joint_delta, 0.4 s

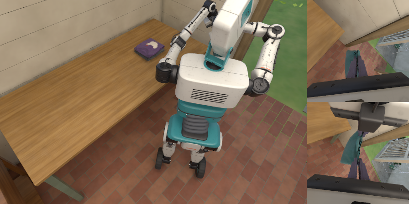R joints 118 14 -97 99 81 -106 57, 513 -104 301, 52 -39 -77, 20 -81 55, 6. L joints 83 -6 -35 56 53 -94 -118, 633 -78 299, 31 -47 -82, 20 -81 55, 5. Torso joints 339. Base. Camera -678 168 1053, 60 10 -79, 20 -98 2

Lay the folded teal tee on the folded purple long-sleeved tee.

R500500500501500500501501 L501500500500500499501495 B586512645
